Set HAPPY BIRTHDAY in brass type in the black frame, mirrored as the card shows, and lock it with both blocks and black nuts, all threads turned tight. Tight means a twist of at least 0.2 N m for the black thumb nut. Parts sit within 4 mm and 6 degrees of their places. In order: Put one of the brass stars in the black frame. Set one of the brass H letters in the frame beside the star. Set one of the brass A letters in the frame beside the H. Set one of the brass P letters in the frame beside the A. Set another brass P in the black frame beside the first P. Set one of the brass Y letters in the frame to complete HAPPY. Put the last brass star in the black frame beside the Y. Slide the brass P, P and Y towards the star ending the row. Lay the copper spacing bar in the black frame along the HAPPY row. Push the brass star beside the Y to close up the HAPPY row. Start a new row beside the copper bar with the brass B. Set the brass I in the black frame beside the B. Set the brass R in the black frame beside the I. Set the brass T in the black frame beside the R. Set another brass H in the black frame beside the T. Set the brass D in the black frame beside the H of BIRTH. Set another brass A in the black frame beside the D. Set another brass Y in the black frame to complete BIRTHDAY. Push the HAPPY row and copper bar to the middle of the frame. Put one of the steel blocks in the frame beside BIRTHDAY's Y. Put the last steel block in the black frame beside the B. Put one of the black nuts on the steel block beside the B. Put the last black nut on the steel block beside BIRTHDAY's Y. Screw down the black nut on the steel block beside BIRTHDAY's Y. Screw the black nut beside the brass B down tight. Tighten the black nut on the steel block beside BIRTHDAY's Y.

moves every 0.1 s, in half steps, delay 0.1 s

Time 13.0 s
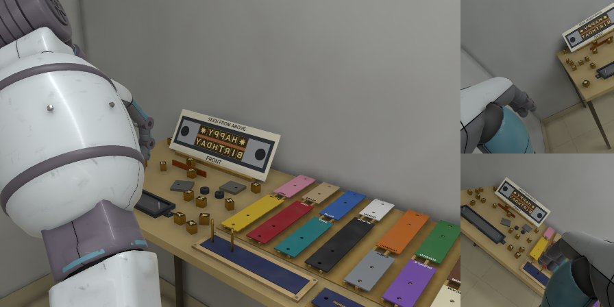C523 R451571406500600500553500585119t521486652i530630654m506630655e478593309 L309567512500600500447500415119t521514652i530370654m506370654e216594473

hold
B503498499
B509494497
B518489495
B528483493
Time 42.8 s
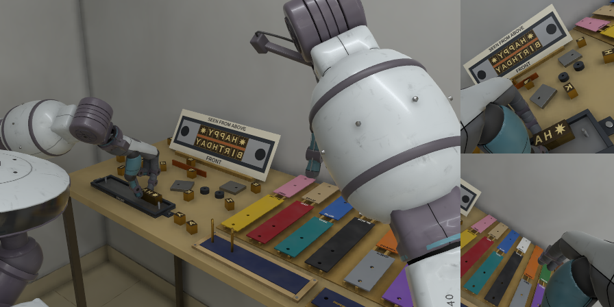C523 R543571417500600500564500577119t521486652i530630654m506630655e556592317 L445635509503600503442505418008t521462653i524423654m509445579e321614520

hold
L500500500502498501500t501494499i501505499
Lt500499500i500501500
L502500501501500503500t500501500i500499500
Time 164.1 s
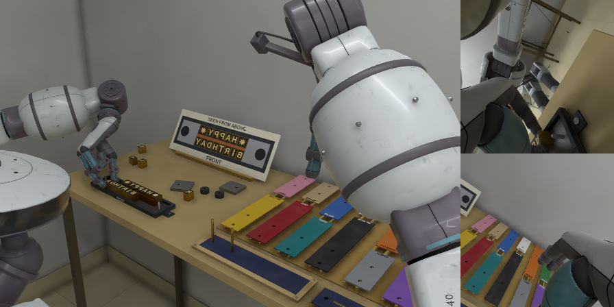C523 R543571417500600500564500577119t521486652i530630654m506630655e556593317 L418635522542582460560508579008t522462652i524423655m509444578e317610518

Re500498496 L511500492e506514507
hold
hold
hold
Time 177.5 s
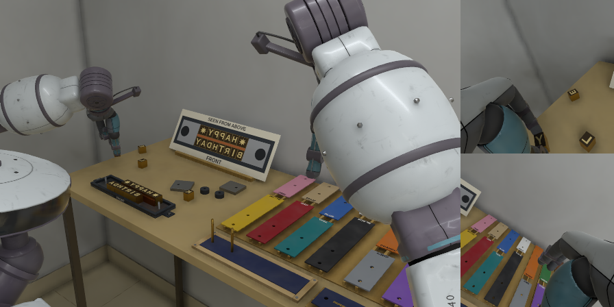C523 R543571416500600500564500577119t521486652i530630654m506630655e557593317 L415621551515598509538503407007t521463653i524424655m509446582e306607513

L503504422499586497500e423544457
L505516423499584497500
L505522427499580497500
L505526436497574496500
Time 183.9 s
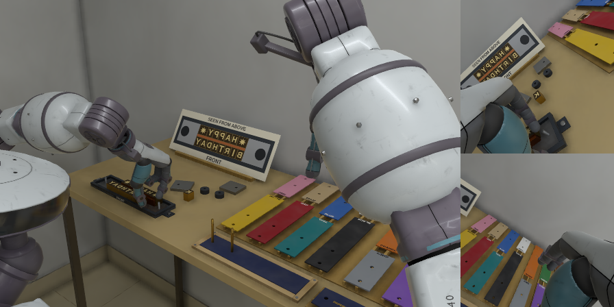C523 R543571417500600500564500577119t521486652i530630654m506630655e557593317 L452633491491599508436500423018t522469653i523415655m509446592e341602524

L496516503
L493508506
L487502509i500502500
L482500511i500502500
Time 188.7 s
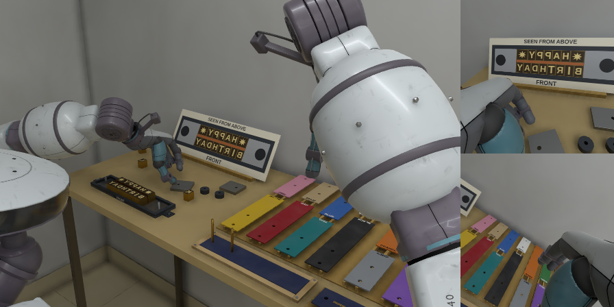C523 R543571417500600500564500577119t521486652i530630654m506630655e556593317 L464632527544590492484500401033t523480642i524406640m508446593e325616522

L530526496t500500498i500499500m501500500
L524532496t500499498i500501499m500501500
L510532498t500497499i500503499m500500497
L500526500t501501498i500498500m500500501
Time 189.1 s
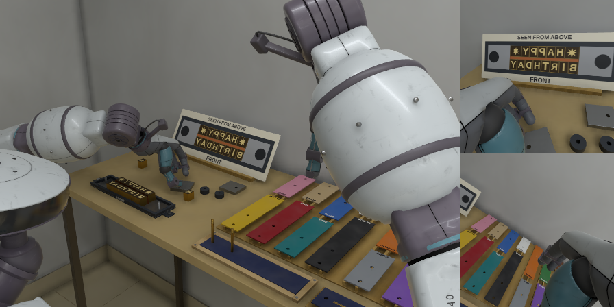C523 R543571417500600500564500577119t521486652i530630654m506630655e556593317 L468637526544590492483499401031t523478640i524407640m509446592e329618523

L497518501t501502498
L500510500t500503498
Lt500502499
hold
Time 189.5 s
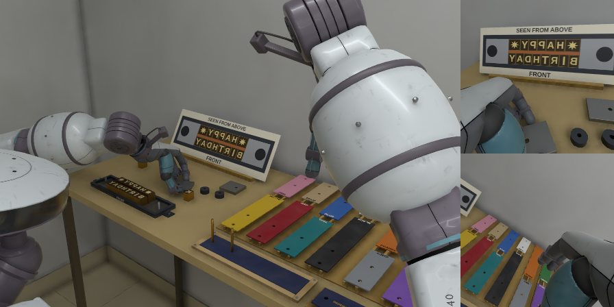C523 R543571417500600500564500577119t521486652i530630654m506630655e556593317 L468641526544590492484500401032t524478638i524405639m509446593e328620523

L500502500
Lt500498496i500501497e498492499
Lt500494496i501504496
L500498500i501505497
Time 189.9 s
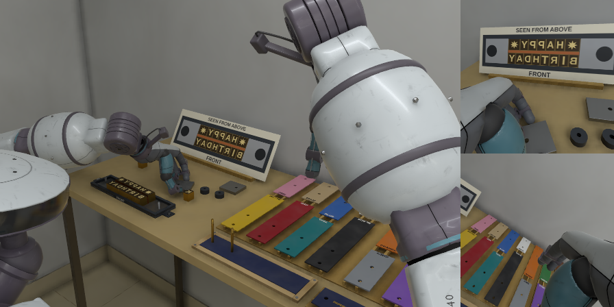C523 R543571417500600500564500577119t521486652i530630654m506630655e557593317 L468641526544590492484500401030t524477635i524407637m509446593e328619523

Lt500501501i501504498
Lt500499502i500502500m500500499
Lt500498501i500502500m500500497
Lt500495497i500502499m500500496
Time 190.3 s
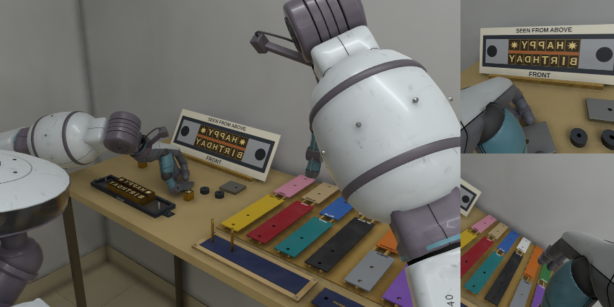C523 R543571417500600500564500577119t521486652i530630654m506630655e557593317 L468641526544590492484500401027t524476636i525409636m509446591e328619523

Li500503498m500500496
Li501504498m500500497
Lt501493498i501506499m500500497
Li501507499
Lm500500498
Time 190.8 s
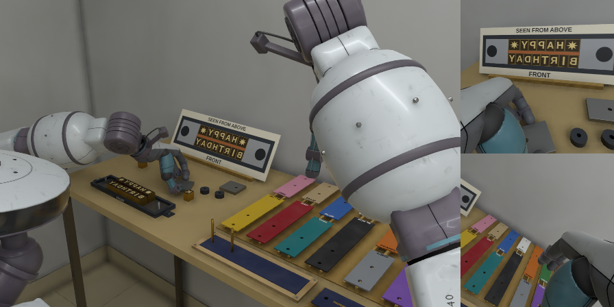C523 R543571417500600500564500577119t521486652i530630654m506630655e557593317 L468641526544590492484500401027t524475634i525409635m509446586e328619523

Lt500492498i501508498m500499498
L500500500
Lt500491497i501509497m500500498
hold
Lt501489497i501510497m500500498
hold
Lt501488496i502512496m500499498
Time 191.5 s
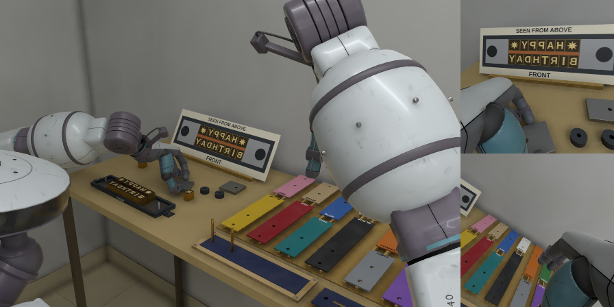C523 R543571417500600500564500577119t521486652i530630654m506630655e557593317 L468641526544590492484500401028t524475634i525409636m509445582e328619523

hold
L500496500
L500492500t501487496i502513496m500500498
L500486500
L500484500
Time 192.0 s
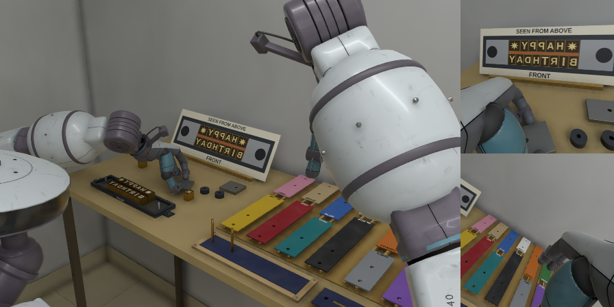C523 R543571417500600500564500577119t521486652i530630654m506630655e557593317 L468640526544590492484499401028t524475634i525409636m509444579e328618523

L500484500
L500484500
L500488500
hold
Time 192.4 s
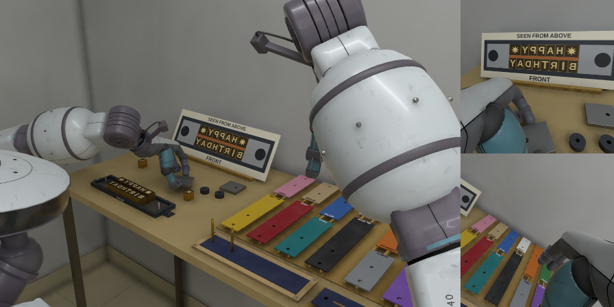C523 R543571417500600500564500577119t521486652i530630654m506630655e557593317 L468637526544590492484500401028t524475634i525409636m509444579e329617523

hold
hold
L500486500
L500470500
L500456500
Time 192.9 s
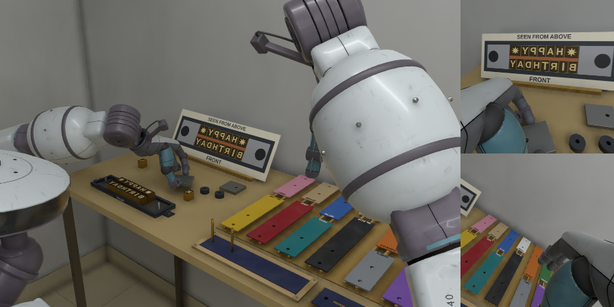C523 R543571417500600500564500577119t521486652i530630654m506630655e557593317 L468635526544590492484499401028t524475634i525409636m509444579e329616523

L496448500499502502500
L474442499499508502500e482478492
L449440501500514504500e453478483
L417442503502522505500e421486470
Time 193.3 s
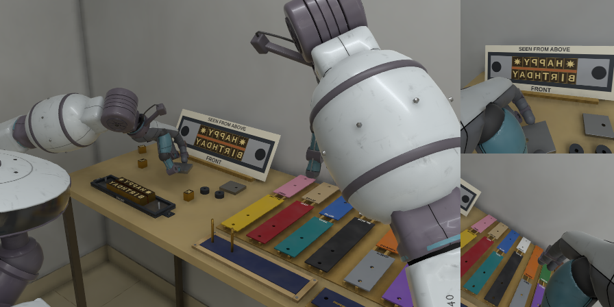C523 R543571417500600500564500577119t521486652i530630654m506630655e557593317 L466626526543590491481499402028t524475634i525409636m509444579e329613523

L393448503501528507500
L384456503500532509500
L382458502503532508500
L380462502503532508500
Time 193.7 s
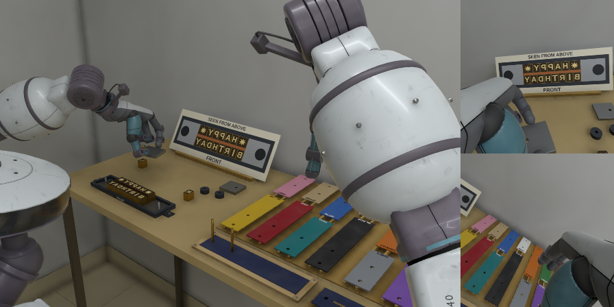C523 R543571417500600500564500577119t521486652i530630654m506630655e557593317 L445614527535592485463499407028t524475634i525409636m509444579e310612515

L383472501503532508500e413512444
L400506502503528508500e419514442
L420544502501522507500
L454578503500514504500
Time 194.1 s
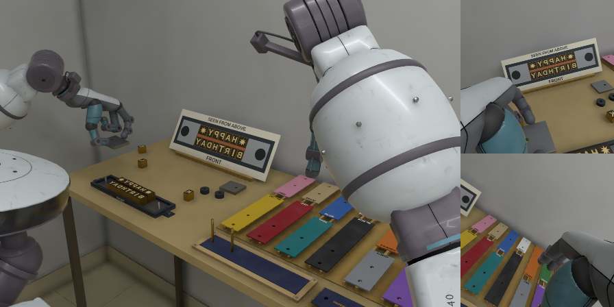C523 R543571416500600500564500577119t521486652i530630654m506630655e556593317 L419612528525595481442499419028t524475634i525409636m509444579e286617501

L486594502
L500584500
L501560498
L499528497
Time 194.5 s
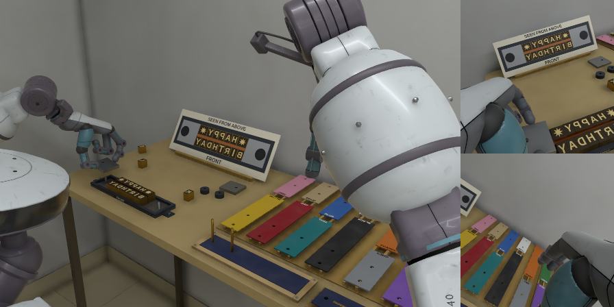C523 R543571417500600500564500577119t521486652i530630654m506630655e556593317 L415630528523595480438498422028t524475634i525409636m509444579e279620495

L498508499
hold
hold
L500502500
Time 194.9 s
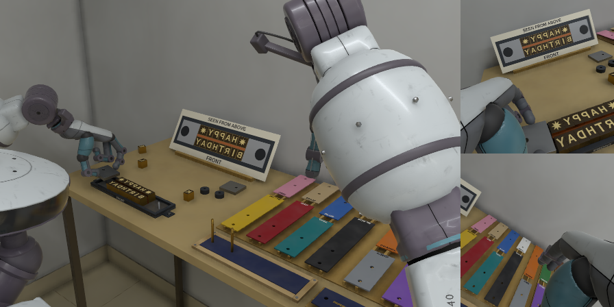C523 R543571417500600500564500577119t521486652i530630654m506630655e556593317 L415632528523595480438499421028t524475634i525409636m509444579e279620495

L501506503
L501508503501500498500
L501510503
L500508500
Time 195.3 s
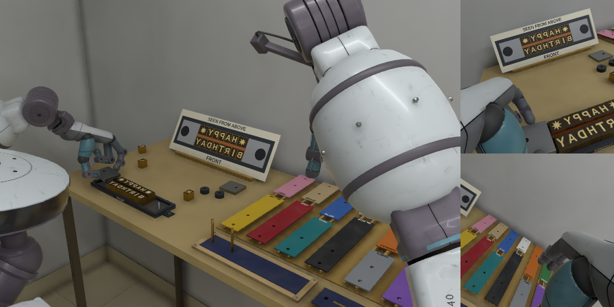C523 R543571417500600500564500577119t521486652i530630654m506630655e556593317 L415634529524595480438499421028t524475634i525409636m509444579e278621494

L504504497
L504500495
hold
L501500498499500497500
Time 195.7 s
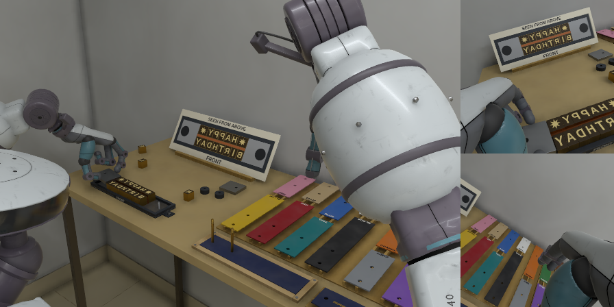C523 R543571417500600500564500577119t521486652i530630654m506630655e556593317 L416635528524595480438499421028t524475634i525409636m509444579e278621494

L500504500494500493500
L497508501491500487500
L496510503488500483500
L496508505489498486500
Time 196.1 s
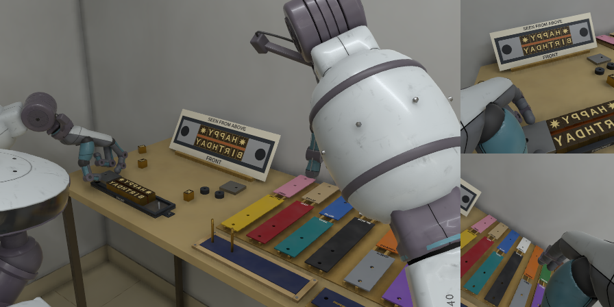C523 R543571417500600500564500577119t521486652i530630654m506630655e556593317 L416636528532591474438499422028t524475634i525409636m509444579e275621491

hold
L500500500499500497500
hold
hold
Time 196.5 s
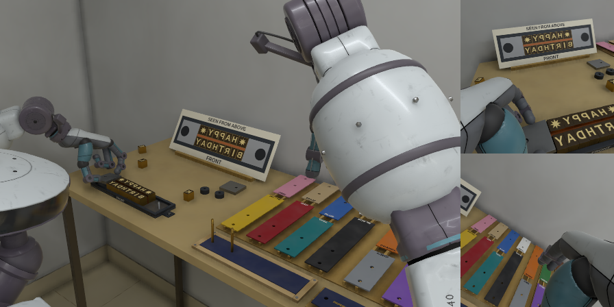C523 R543571417500600500564500577119t521486652i530630654m506630655e556593317 L416636528535589472438499421028t524475634i525409636m509444579e274621489

L500494500
L500488500
L500484500
L500482500501500503500
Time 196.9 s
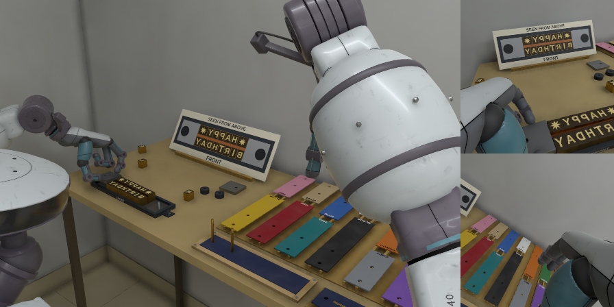C523 R543571417500600500564500577119t521486652i530630654m506630655e556593317 L416635528535589472438499421028t524475634i525409636m509444579e274621490

L500486500508500511500
L501490498517500521500
L502492496520500527500
L501492498520500527500
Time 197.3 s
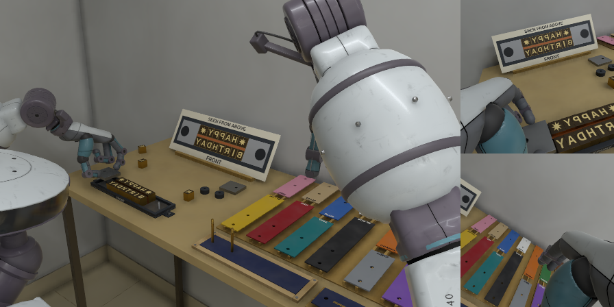C523 R543571417500600500564500577119t521486652i530630654m506630655e556593317 L415632528523595482439500421028t524475634i525409636m509444579e279621495

L500496500514500518500
hold
L500498500
hold
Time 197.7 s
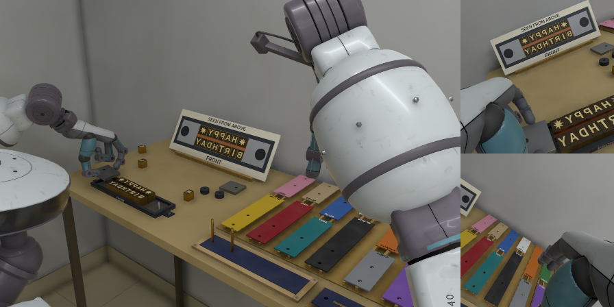C523 R543571417500600500564500577119t521486652i530630654m506630655e556593317 L415632529516598488439500421028t524475634i525409636m509444579e282620497

hold
hold
L500502500
L500506500498502499500
L500510500499500497500
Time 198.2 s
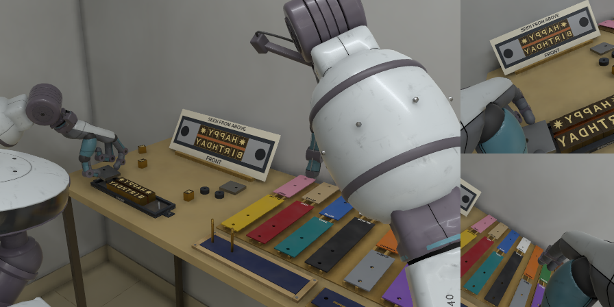C523 R543571417500600500564500577119t521486652i530630654m506630655e556593317 L415633529516598487438500421028t524475634i525409636m509444579e282620497

L500510500499500497500
L501506498
L504502497
L504500497
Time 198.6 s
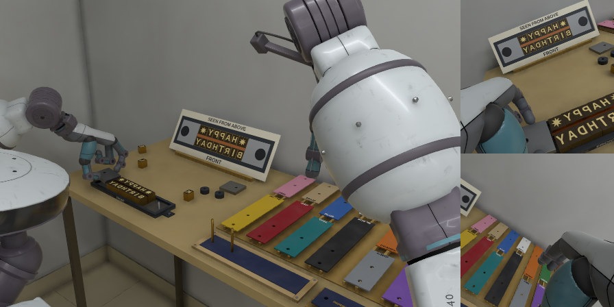C523 R543571417500600500564500577119t521486652i530630654m506630655e556593317 L415635528517598487438500421028t524475634i525409636m509444579e281621497

L504500497498500499500
L500502500495500496500
L497506501493500490500
L496508503490500484500
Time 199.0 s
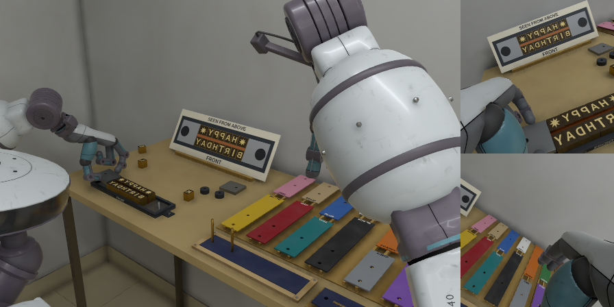C523 R543571417500600500564500577119t521486652i530630654m506630655e556593317 L416635528521596484438500422028t524475634i525409636m509444579e280621495

L495508502486500482500
L496506503490498489500
hold
hold
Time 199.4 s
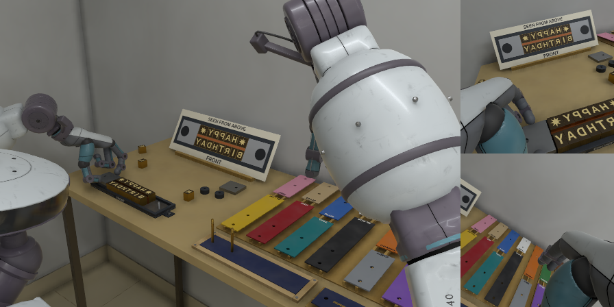C523 R543571417500600500564500577119t521486652i530630654m506630655e556593317 L415637528528593477438499421028t524475634i525409636m509444579e276621492

hold
L501500498499502497500
L501504498
L500506500t502487496
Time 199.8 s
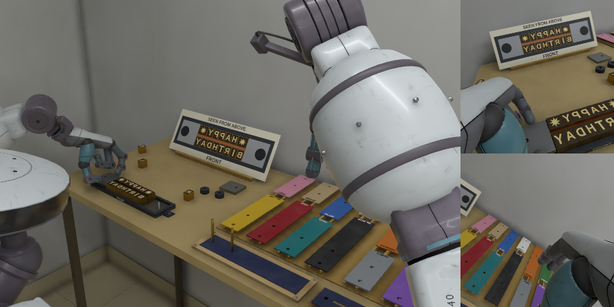C523 R543571417500600500564500577119t521486652i530630654m506630655e556593317 L416637528529593476438500422028t524475634i525409636m509444579e276621491

L500506500
L500504500
L500504500
hold
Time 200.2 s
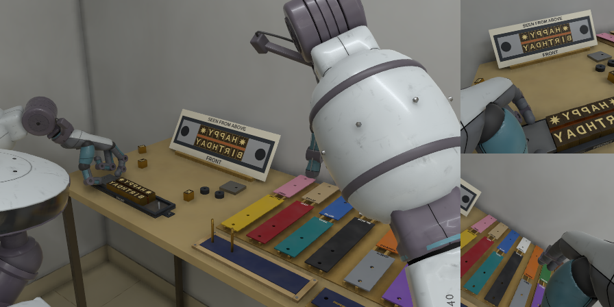C523 R543571417500600500564500577119t521486652i530630654m506630655e556593317 L416638528529593476438500422028t526475634i525409636m509444579e275621491

L500502500
hold
hold
Lt500493498i501506498
Lt499500500i500501500
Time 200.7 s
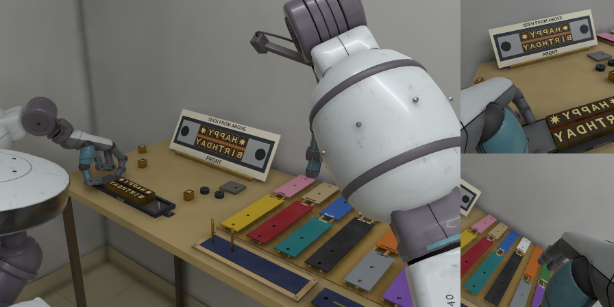C523 R543571417500600500564500577119t521486652i530630654m506630655e556593317 L416638528529593476438499422028t526475634i525409636m509444579e275621491

L500500500t500501500i500500501
L500494500i499499502
L498486499t500502500m500500501
L501478498t499502501i500499500m500501507
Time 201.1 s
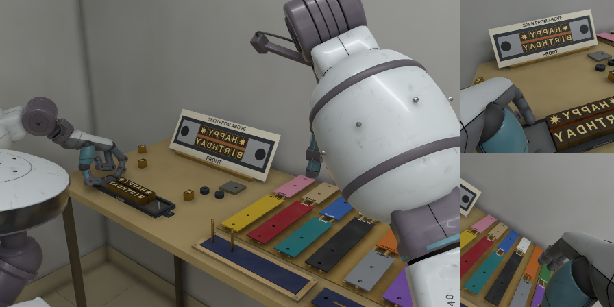C523 R543571417500600500564500577119t521486652i530630654m506630655e556593317 L416638528529593476438500422029t526476634i524408638m509444579e276621491

L496470500i500500498m500502509
L488466501t499500501m500501509
L477470502m499500506
L463480503i500499500m499499504
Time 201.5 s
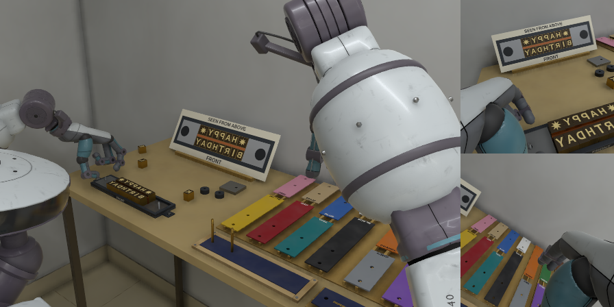C523 R543571417500600500564500577119t521486652i530630654m506630655e556593317 L414631528529593477438500422030t525477635i524408636m509446589e275621491

L466490502
L481496502
Lm500500501
hold
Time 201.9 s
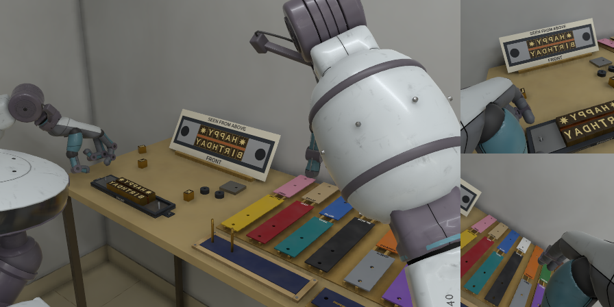C523 R543571417500600500564500577119t521486652i530630654m506630655e556593317 L408629529529593477438500422030t524477635i524407636m508445592e272621488

hold
Lt500501501i500499503
Lt500506509i498491511
Lt499519517i497478517
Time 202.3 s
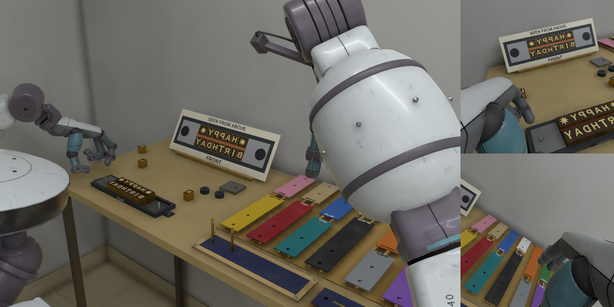C523 R543571417500600500564500577119t521486652i530630654m506630655e556593317 L408629529529593477438500422034t524479638i523403642m508446593e272621488

Lt499529515i498471512
Lt500528506i500478504
Lt499517500i501491500
Lt498507499i501496499
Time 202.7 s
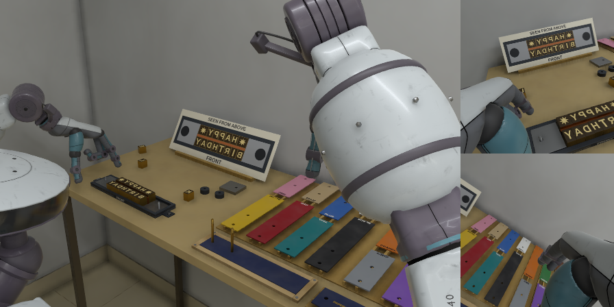C523 R543571417500600500564500577119t521486652i530630654m506630655e556593317 L408629529529593477438500422082t524512652i522372653m508446593e273621488

Li500498499
hold
L503500499t499495501i499507502
L520490500501510503500t500491501i500511502
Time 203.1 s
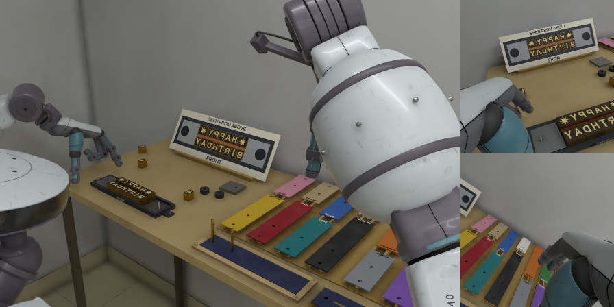C523 R543571417500600500564500577119t521486652i530630654m506630655e556593317 L409629529529593477438500422082t522512652i522372653m508446593e273621488

L545480503503520504500t500489501i500513502
Re499500502 L577474505506534505500t500489500i500511500e575490575
L604472504507544508500t500490500i500510500
L620476503512552508500t500490500i500510500
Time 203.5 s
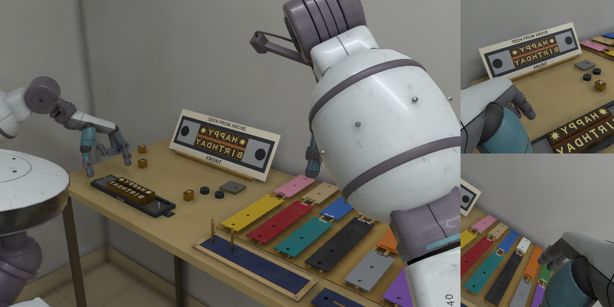C523 R543571417500600500564500577119t521486652i530630654m506630655e557593317 L423624529520595474422500438060t522497653i522389655m508446593e288619502

L624492503513554506500t500490500i500510500
L619498505514552504500t500489500i500504500e623490573
L620498503514552504500t500496500i500504500e629486564
L618498502514552502500t500497500i500503500e633488555
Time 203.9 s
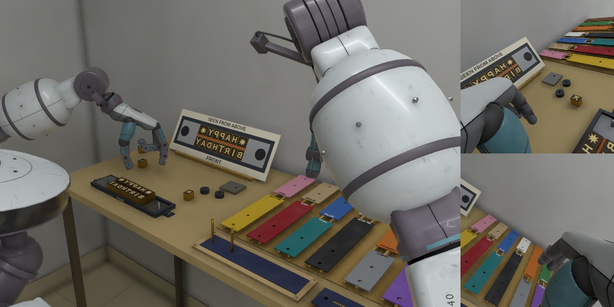C523 R543571417500600500564500577119t521486652i530630654m506630655e557593317 L449623529506597478403500474044t522486653i522398655m508446593e317616519

L618498502513554500500t499500500i500501500e633492546
L618498502513552500500t500493500i500507500m500500498
L618500502514552498500t500499500i500501500m501500500
L619500500513552495500t500496500i500504500
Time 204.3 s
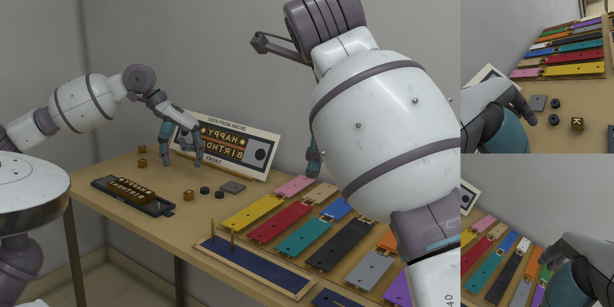C523 R543571417500600500564500577119t521486652i530630654m506630655e557593318 L471623529499599486400500509038t521483653i522403655m508446592e340615526

L616502501513552495500t500501500i500498500m500500501e642494509
L607512501513550495500e628494500
L598522502511544494500e615502494
L579528501510534493500e589508493
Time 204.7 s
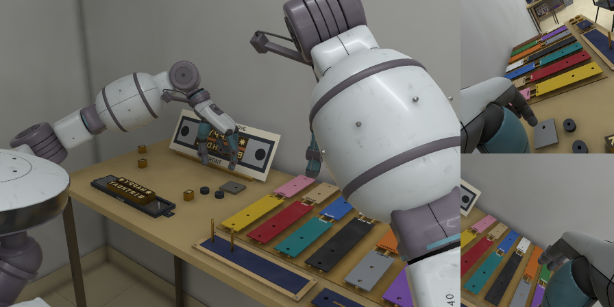C523 R543571416500600500564500577119t521486652i530630654m506630655e557593317 L498625529499600496413502550039t521483653i522401655m508446593e376615527

L556520502507526494500
L529510500505514498500
L509502500503504499500
L500498500
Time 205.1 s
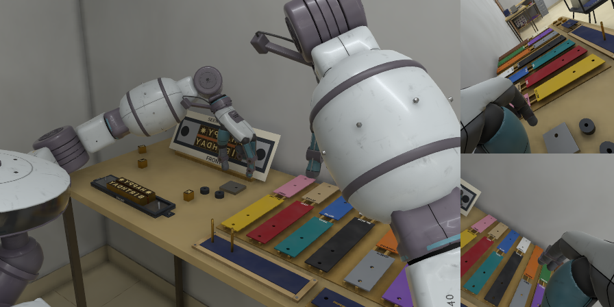C523 R543571417500600500564500577119t521486652i530630654m506630655e557593317 L506629529501600499420502560040t521483653i522401655m508446593e386615525

hold
L500502500
L492516485
L481534469
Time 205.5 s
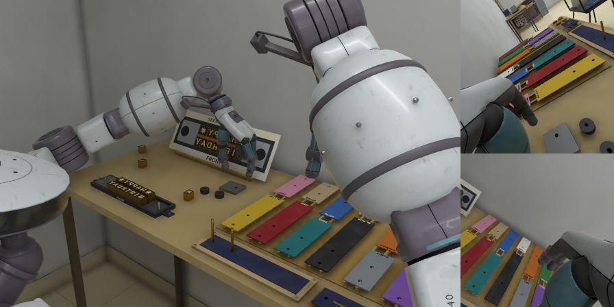C523 R543571417500600500564500577119t521486652i530630654m506630655e557593317 L506629529501600499420502560040t521483653i522401655m508446593e386615525

L481538474
L492532489
L501522498
L502518501
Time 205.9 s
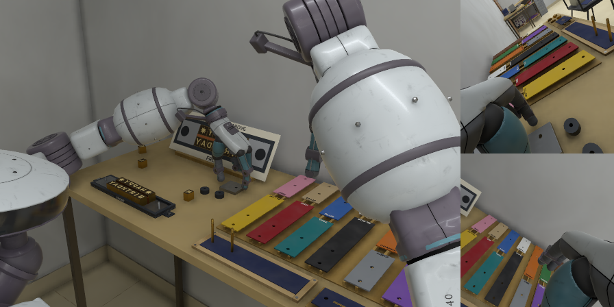C523 R543571417500600500564500577119t521486652i530630654m506630655e557593317 L503636525502600499420502560040t521483653i522401655m508446593e380621527

hold
hold
L498502499
hold
Lt500499500i500501500
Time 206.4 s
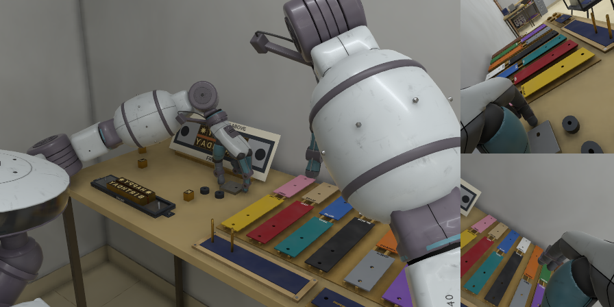C523 R543571417500600500564500577119t521486652i530630654m506630655e557593317 L503638525501600499420502560039t521483653i522401655m508446593e380622527

Lt500495500i500505500
hold
Lt500495500i500505500
Lt501499500i500502500
